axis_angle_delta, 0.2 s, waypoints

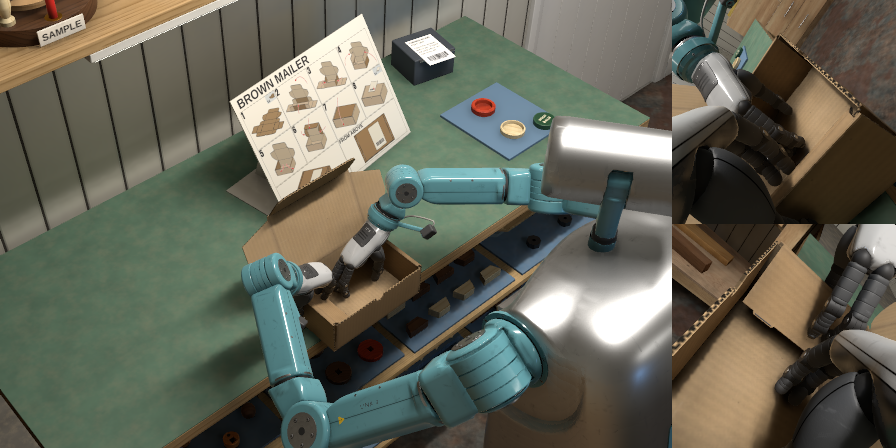R 549 61 797, 1 0 -100, 15 99 0, 56, tips 15 12 124, 21 82 125, 3 83 125. L 550 184 832, 22 -7 -97, -7 99 -9, 43, tips 16 -19 124, 22 -76 125, 4 -77 125. Base. Camera -402 927 2197, 55 -47 -69, -65 -76 -1

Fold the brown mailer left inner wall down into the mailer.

right position: -0.1 -0.4 -1.8; rotation: -0.92 0.40 -0.07 1.8; gripper: 5.4; thumb: 0.1 0.3 0.0; index: 0.0 -0.1 0.0; middle: 0.1 0.1 0.1
left position: 0.3 0.3 -0.7; rotation: 0.65 -0.73 0.21 5.1; gripper: 3.4; thumb: 0.0 -0.5 -0.1; index: -0.1 0.6 -0.1; middle: 0.0 0.3 -0.1
base: 0.0 0.0 0.0
